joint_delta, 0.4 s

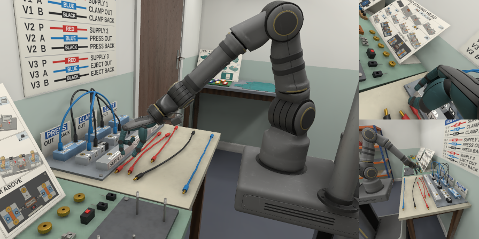R joints -50 16 -35 126 114 22 -110, 477 191 79, 12 23 -97, 89 41 20, 8, tips 12 25 104, 14 55 105, 6 36 62. Torso joints 483. Base. Camera 173 791 402, 25 -92 -31, -96 -29 7

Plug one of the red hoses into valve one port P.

R715623510453400825763503t500498500i500502500m500500501
